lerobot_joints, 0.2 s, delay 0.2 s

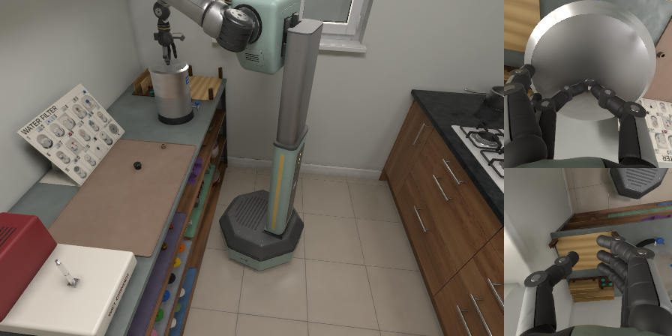R joints 143 66 -138 117 -84 18 27, 438 -404 1221, 0 -1 -100, -28 96 -1, 25, tips 0 -23 145, 23 21 147, 0 21 146, -23 20 146. L joints 112 0 -120 75 -67 26 101, 587 -7 1158, 2 2 -100, -44 90 1, 6, tips 0 13 143, 23 -78 144, 0 -11 145, -23 -78 144. Torso joints 919. Base. Camera -408 1148 1723, 30 -69 -66, -91 -42 3
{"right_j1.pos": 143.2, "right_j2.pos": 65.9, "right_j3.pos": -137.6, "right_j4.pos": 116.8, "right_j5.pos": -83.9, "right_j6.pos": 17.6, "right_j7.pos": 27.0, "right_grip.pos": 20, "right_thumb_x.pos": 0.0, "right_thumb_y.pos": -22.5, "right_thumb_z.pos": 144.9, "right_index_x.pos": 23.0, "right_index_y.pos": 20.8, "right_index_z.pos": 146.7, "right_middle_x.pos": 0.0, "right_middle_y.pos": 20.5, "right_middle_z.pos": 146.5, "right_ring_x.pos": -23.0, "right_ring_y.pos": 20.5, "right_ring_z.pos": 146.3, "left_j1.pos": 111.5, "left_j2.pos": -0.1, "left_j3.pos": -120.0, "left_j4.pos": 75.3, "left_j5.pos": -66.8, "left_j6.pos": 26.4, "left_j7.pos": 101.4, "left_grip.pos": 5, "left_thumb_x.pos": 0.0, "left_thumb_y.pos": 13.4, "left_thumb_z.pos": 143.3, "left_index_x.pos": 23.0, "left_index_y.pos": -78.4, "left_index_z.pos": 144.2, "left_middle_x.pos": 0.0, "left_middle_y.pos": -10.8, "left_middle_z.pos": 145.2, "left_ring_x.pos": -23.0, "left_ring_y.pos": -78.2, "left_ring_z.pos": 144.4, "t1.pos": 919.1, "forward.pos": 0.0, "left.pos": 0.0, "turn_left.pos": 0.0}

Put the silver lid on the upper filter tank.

{"right_j1.pos": 143.2, "right_j2.pos": 65.9, "right_j3.pos": -137.6, "right_j4.pos": 116.6, "right_j5.pos": -83.9, "right_j6.pos": 17.6, "right_j7.pos": 26.9, "right_grip.pos": 20, "right_thumb_x.pos": 0.0, "right_thumb_y.pos": -22.3, "right_thumb_z.pos": 145.0, "right_index_x.pos": 23.0, "right_index_y.pos": 20.6, "right_index_z.pos": 146.6, "right_middle_x.pos": 0.0, "right_middle_y.pos": 20.6, "right_middle_z.pos": 146.3, "right_ring_x.pos": -23.0, "right_ring_y.pos": 20.8, "right_ring_z.pos": 146.4, "left_j1.pos": 111.0, "left_j2.pos": -0.6, "left_j3.pos": -120.2, "left_j4.pos": 74.7, "left_j5.pos": -66.7, "left_j6.pos": 26.3, "left_j7.pos": 101.3, "left_grip.pos": 0, "left_thumb_x.pos": 0.0, "left_thumb_y.pos": -12.1, "left_thumb_z.pos": 128.3, "left_index_x.pos": 23.0, "left_index_y.pos": -78.6, "left_index_z.pos": 144.1, "left_middle_x.pos": 0.0, "left_middle_y.pos": 27.6, "left_middle_z.pos": 117.5, "left_ring_x.pos": -23.0, "left_ring_y.pos": -78.7, "left_ring_z.pos": 144.5, "t1.pos": 919.0, "forward.pos": 0.0, "left.pos": 0.0, "turn_left.pos": 0.0}
